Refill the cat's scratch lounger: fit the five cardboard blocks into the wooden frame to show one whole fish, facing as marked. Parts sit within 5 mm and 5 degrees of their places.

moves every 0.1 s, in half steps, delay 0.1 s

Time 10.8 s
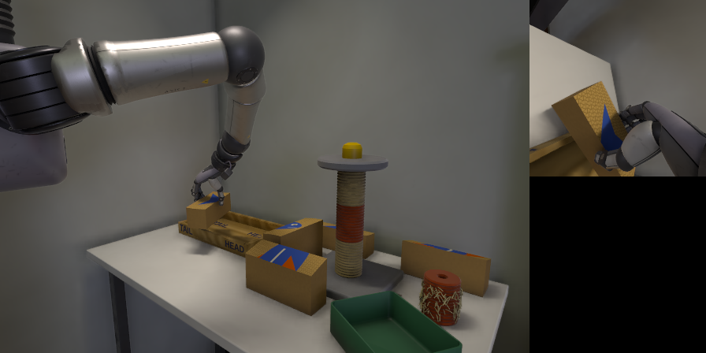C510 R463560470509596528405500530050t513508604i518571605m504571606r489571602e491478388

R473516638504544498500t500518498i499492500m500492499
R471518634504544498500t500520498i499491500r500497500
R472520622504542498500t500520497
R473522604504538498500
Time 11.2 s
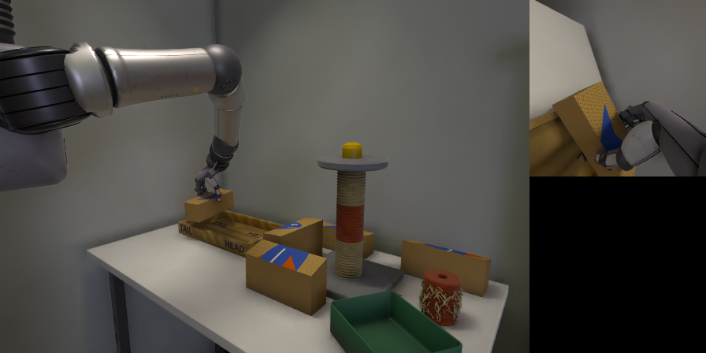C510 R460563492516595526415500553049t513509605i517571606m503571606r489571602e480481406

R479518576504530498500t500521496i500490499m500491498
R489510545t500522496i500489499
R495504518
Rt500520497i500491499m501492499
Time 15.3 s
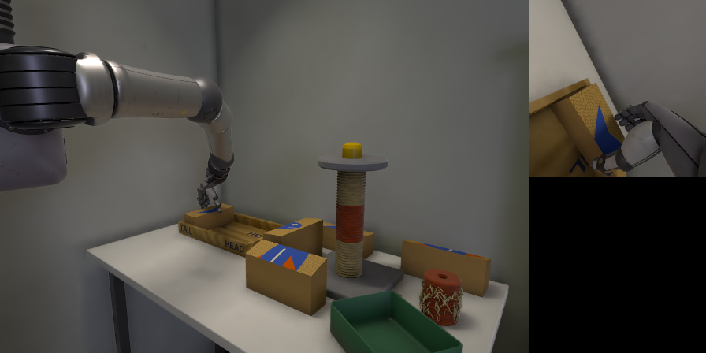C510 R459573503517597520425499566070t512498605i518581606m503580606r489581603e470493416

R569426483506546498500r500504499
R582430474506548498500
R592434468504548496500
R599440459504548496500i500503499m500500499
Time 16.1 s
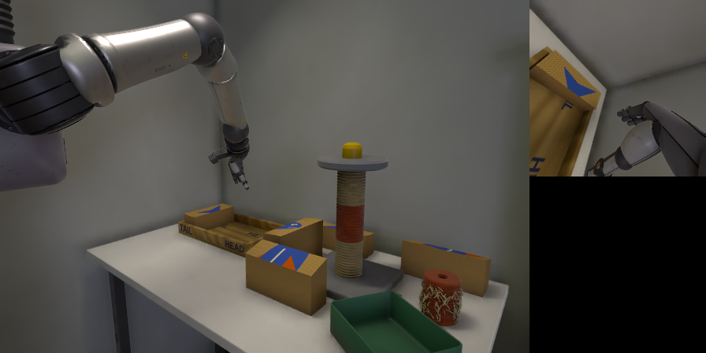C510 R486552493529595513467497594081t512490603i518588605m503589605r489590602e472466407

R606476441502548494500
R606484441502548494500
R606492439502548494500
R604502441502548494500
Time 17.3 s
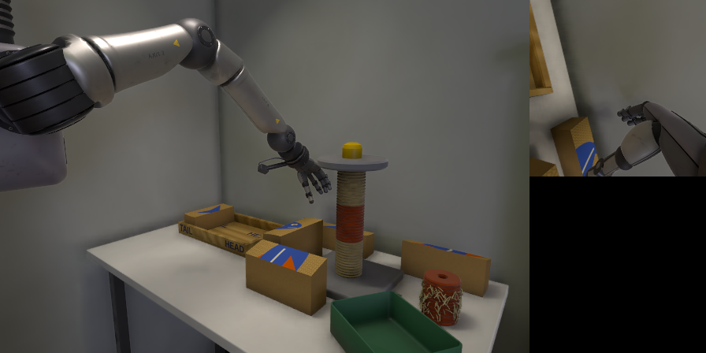C510 R539557464538592486548494588081t512490603i518588605m503589605r489590602e468470413

R551564485498530494500
R528544494500520496500
R510524499
hold
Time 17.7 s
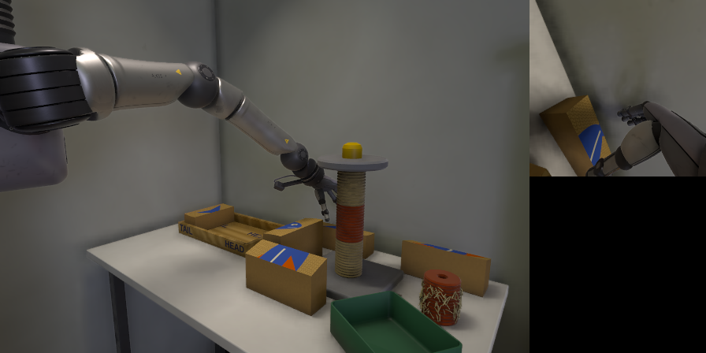C510 R550568461536591478563494577081t512490603i518588605m503589605r489590602e467488418

R498500500500500498500
hold
hold
hold
hold
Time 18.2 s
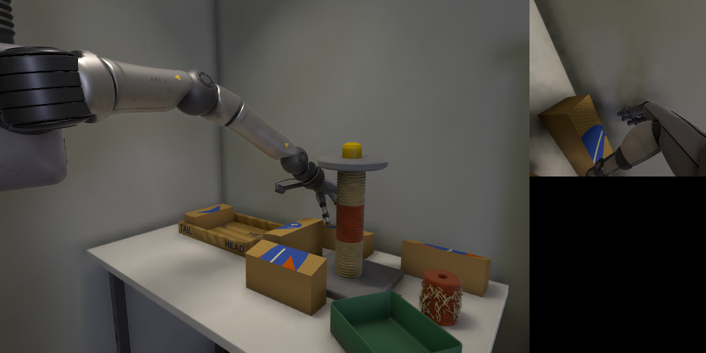C510 R550569461537590478564493576081t512490603i518588605m503589605r489590602e466490419

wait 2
R496524498t500510501i500494501m500493500r500493500
R496550498t500516501i500488501m500487500r500487500
R496564498t500515501i500489500m500487500r500487500
R498558498t500512500m500487500r500487500
R498542500t500505500i500493499m500495500r500494500
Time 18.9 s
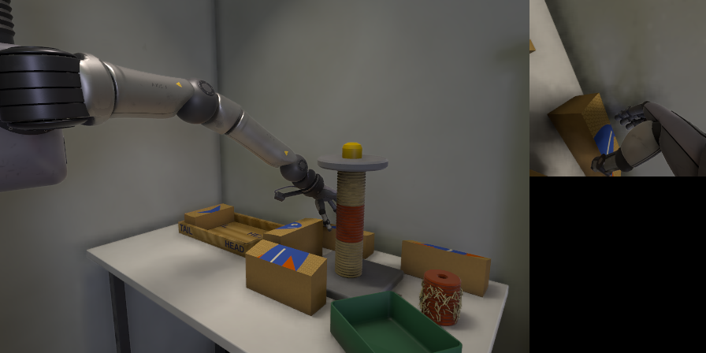C510 R550575461537590477564493576061t512503605i518576606m503578605r489579602e467496419

R498526500t500501500i500496500m500495500r500494500
R498512500i500495500m501500500
Rt501518498i500493500m500496500
Rt503536492i500483498m500491499r501496500
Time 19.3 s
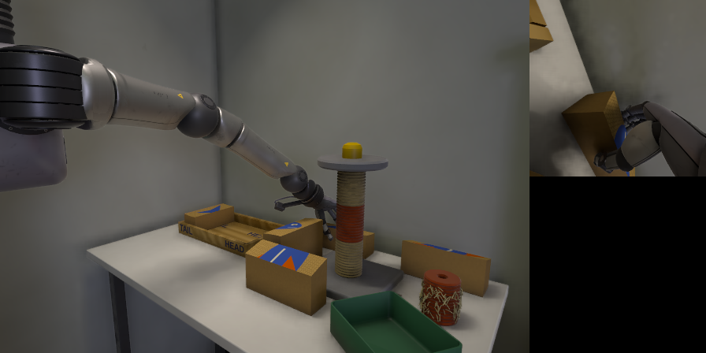C510 R550581461537590477564493576053t512506605i517571605m503572605r489572602e467502418

Rt505547483i500476495m500486497r501493500
Rt504541487i499478497m500488498
Rt503536490i499480497r500494500
R496484500500496500500t502527494i499485498m500491499r500496500
R490458501500488500500t502519497i500490499m500493499r500497500
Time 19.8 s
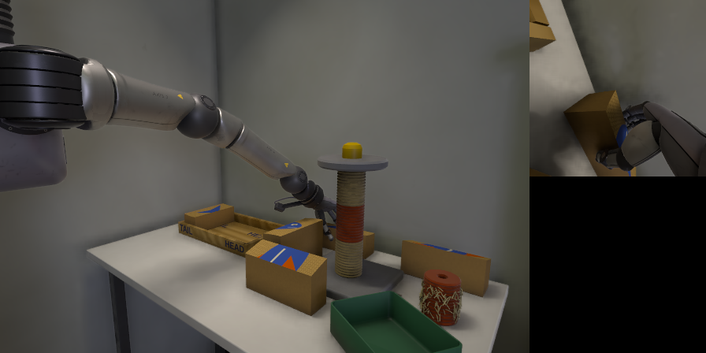C510 R550581461537590477564493576048t512510605i517571605m503571605r489572602e467502418

R476428506498478498500t501513499i500493500m501495500r501498500
R453402513498466498500t499510499i500495500m501496500
R429394523498458498500t498508499i500496500m500497500r500499500
R416396530498452498500t498507499i500497500
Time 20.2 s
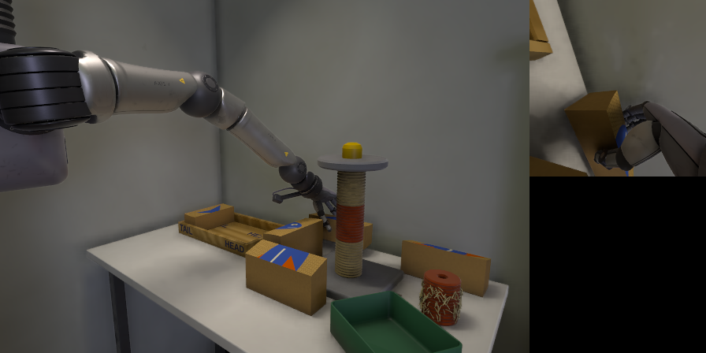C510 R547572461539590480556493582050t514509605i517571605m504571605r490572602e468488417

R410408532498450498500t499512499i500494500m500496499r500498500
R410420532498450496500t500519498i500491500m500494499
R410434532500450496500t501527495i500486498m500492498r501496500
R412446532500450496500
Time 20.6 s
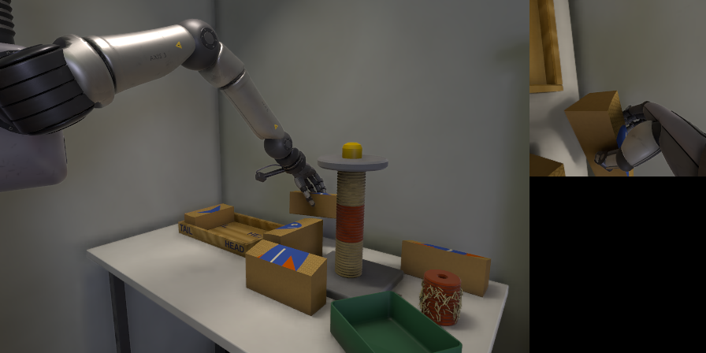C510 R534557466545589491532494595050t513509605i518571605m503571605r489572602e469467410

R414458530500450498500t500525495
R416468530500450498500t500523496i500488499
R416478528500450496500t500520497i500490500m501493500r500497500
R416488528500450496500t499517498i500492500m501495500
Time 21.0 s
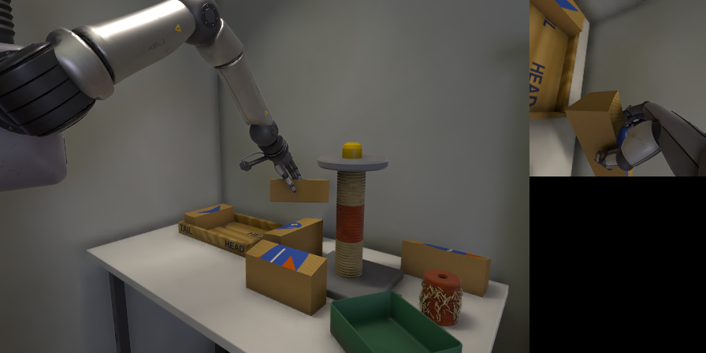C510 R520550472547588504503494600049t513509605i518570605m503571605r490572602e472459403

R414500528500450496500t499515498i500493500r500498500
R412508528500450496500t499513499m500495499
R408520526500450498500
R404526527502450498500t499516498
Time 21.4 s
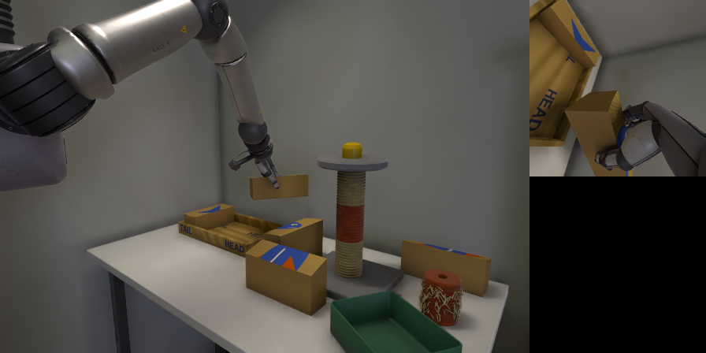C510 R507549477547587516478494597050t513509605i518571605m504571606r490572602e476459398

R398538527502450498500t500520497i499491499m500494499
R394546527502450496500t500527495i499487499m500492499r500496500
R392554527502452496500
R391560525502454496500t500525495
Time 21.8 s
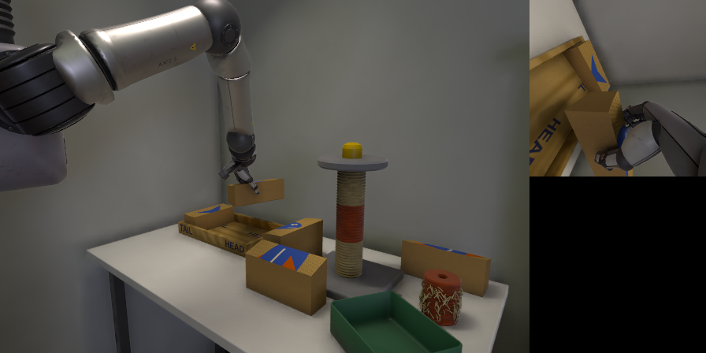C510 R489555482541586530448495585049t512509605i518571605m504571605r489572602e481466397

R399562523502458498500t500523496i500488499
R415560518502464498500t500521497i500489499m500493499
R439548512502472500500t500519497i500490499r500497499
Rt500517498i500491500m500494499
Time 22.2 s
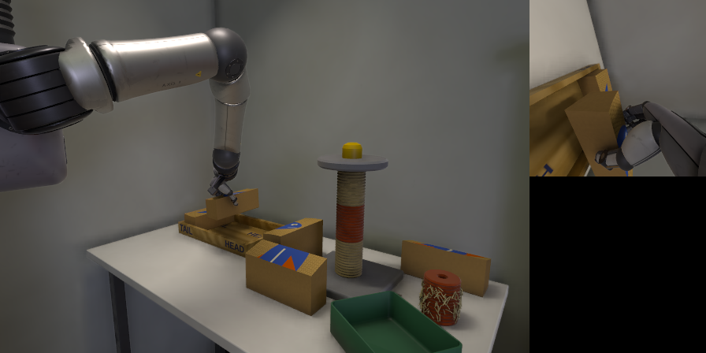C510 R473565487534585540429495570049t512509605i518571605m504571605r489572602e483477401

Rt499516498i500492500
Rt499515498i500493500
Rt499516498i500492499
Rt500520497i500490499
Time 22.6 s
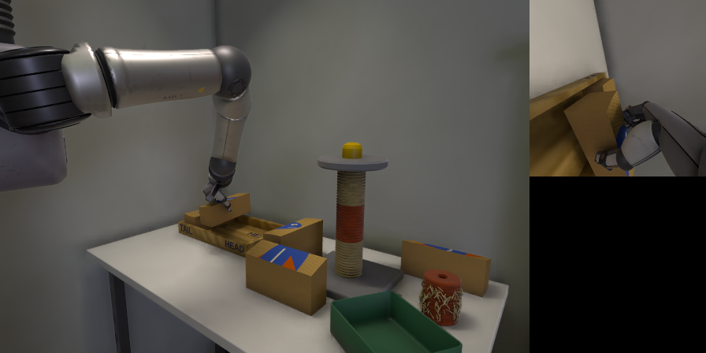C510 R469569488531585543424495565050t512509605i518571606m503571605r489572602e485483400

Rt500521497m500493499
Rt500520497
R496506498502500498500t499519497i499491499m500494499
R494522498502500496500
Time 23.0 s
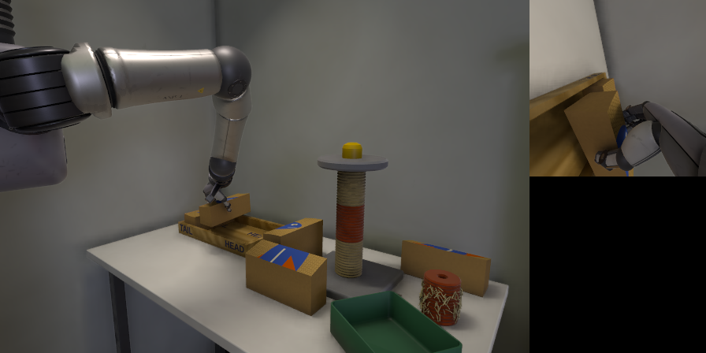C510 R468569488531585543424495565049t512509605i518571605m503571605r489572602e485483400

R490530495502498496500t499518498
R489524493i500492500
R489516493496500502500t500517498
R496514498490500507500
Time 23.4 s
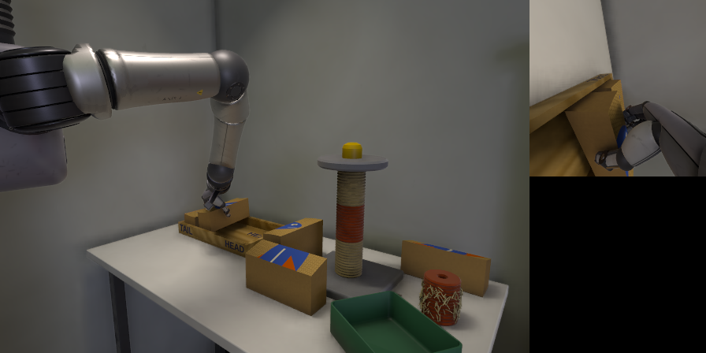C510 R467573487532584544423495564050t512509605i517571605m503571605r489572602e484485402

R500518502489500509500t500519497i500491499
R504522504491500509500t500521497i500490499
R504522502m501493499
R502520502t500520497
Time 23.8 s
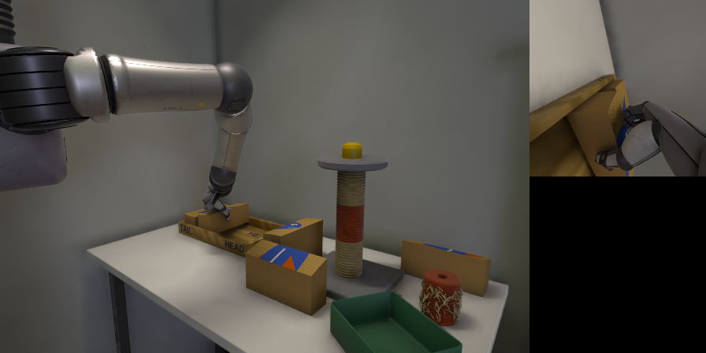C510 R468577487528588539424496565049t512509605i517571605m503571605r489572602e485490401

R500514500m501494499
hold
R498502500
Rt500519497i500491499m500494499
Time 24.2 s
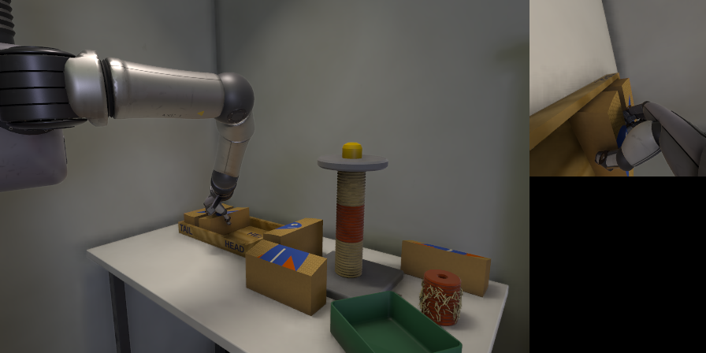C510 R468579488527588539424495565049t512509605i518570605m504571605r489572602e486494400

hold
hold
Rt500518498i500492500
Rm500495499
Rt500517498i500493500
hold
R498500502t500519497i500491499m500494499
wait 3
R498498500t500510499i500496500m500497500r500499500
Rt500500501i500500501m500500501r500500501
R500494498t500499500i500502500m500502500r500502500
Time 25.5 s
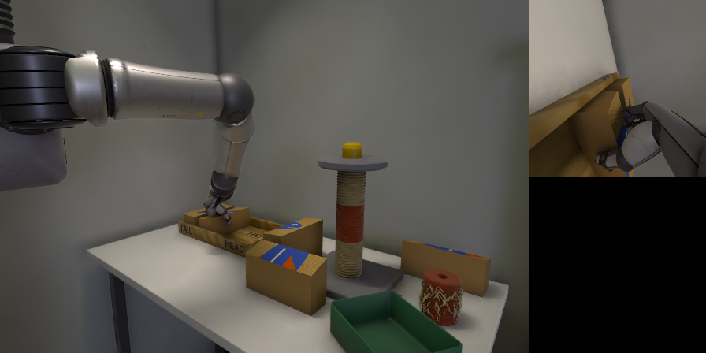C510 R468579488527588539424495565050t512508604i518571605m503571605r489572602e486495400

R502490496t500498500i500503500m500503500r500503500
R502480496t500497500i500504500m500504500r500504499
R504468496t500492500i500507500m500507500r500507500
R504454496t500485499i500514499m500515500r500511500
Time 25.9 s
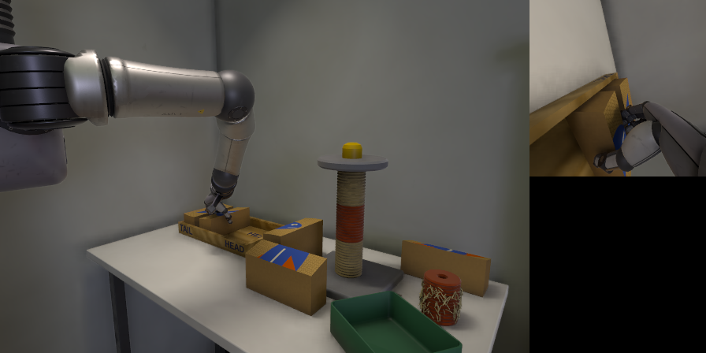C510 R468577487527588539424495565058t512505605i518575605m503575605r489575602e486494400

R506440494500502500500t501486499i500513499r500513500
R513426491498514502500
R527414488496526506500
R547404483497534508500m500501500
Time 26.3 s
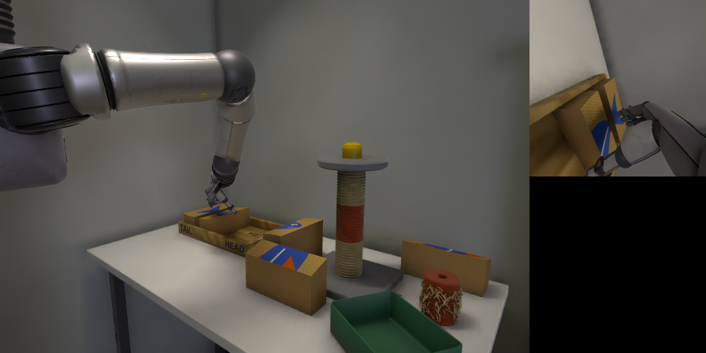C510 R470567486528588537426495567081t513490603i518589604m503589605r489589602e487485398

R561400478497536508500
R570398475497536508500
R574400473499534508500
R576402473499534508500
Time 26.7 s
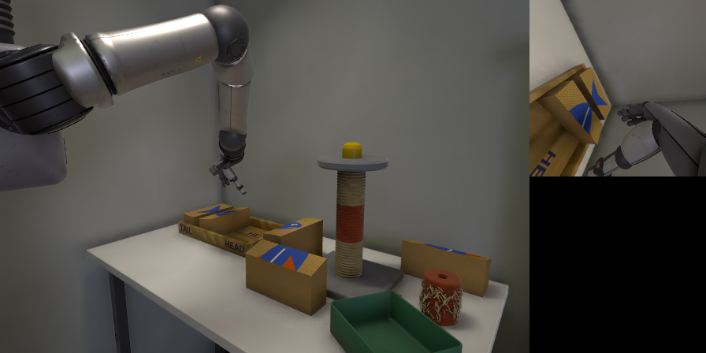C510 R480551483530591530442493581081t513490603i518589604m503589606r489589602e485469394

R578404473499532508500
R580404473499530508500e495450450
R582406472500530506500e495456452
R584406472500530506500e493462456
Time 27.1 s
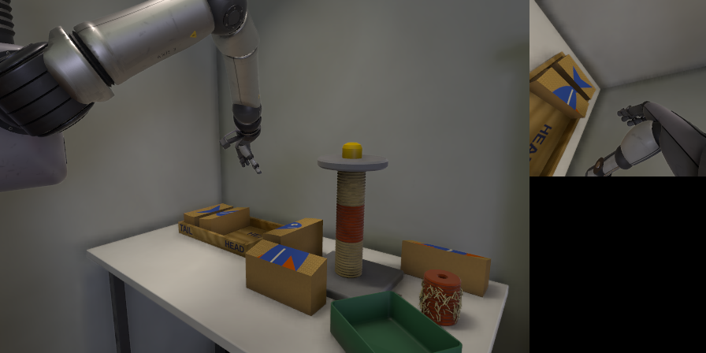C510 R494536478531592524458491590081t513489603i518589604m503589606r489589602e484459385

R586408472500530506500e493468458
R586410474501530508500
R588412472501530508500
R588416474501530508500
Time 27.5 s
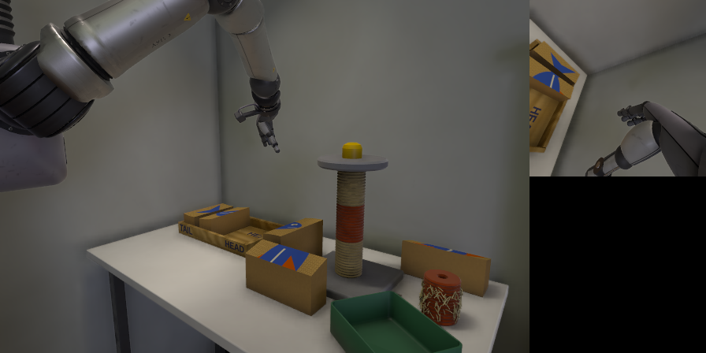C510 R508521473530593519474489596081t513489603i518589604m503589606r489589602e483453378

R585420476500530506500
R559444482500522504500
R529468490
R508488497
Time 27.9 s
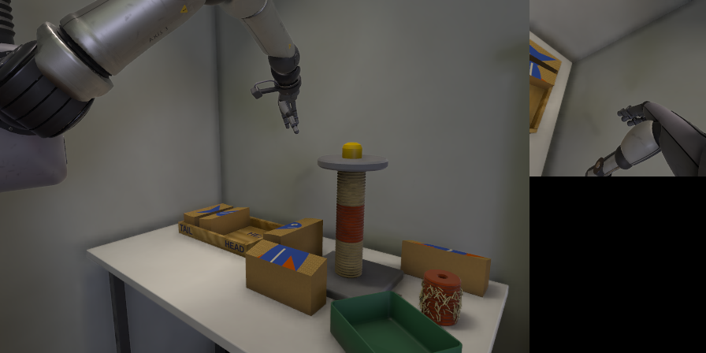C510 R521509469529594514490488599081t513489603i518589604m503589606r489589602e483451375

hold
hold
hold
B500497500
B500488500
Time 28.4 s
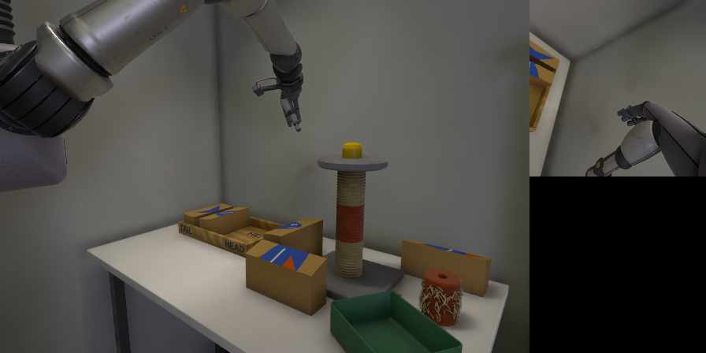C510 R522509469530594514491488599081t513489603i518589604m503589606r489589602e482451375

B500476500
B500463500
B500453500
B500444501
